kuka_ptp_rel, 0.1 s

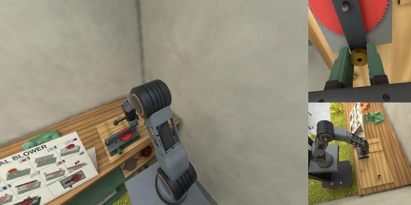R joints -6 25 116 0 39 91, 462 41 109, 0 0 -100, 100 9 0, 23. Torso joints 523. Base. Camera 12 125 737, 64 -37 -67, -50 -87 0

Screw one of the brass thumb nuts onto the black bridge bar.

PTP_REL {A1 0.00, A2 -0.01, A3 0.02, A4 0.01, A5 -0.05, A6 11.61}
GRIP(0.0)
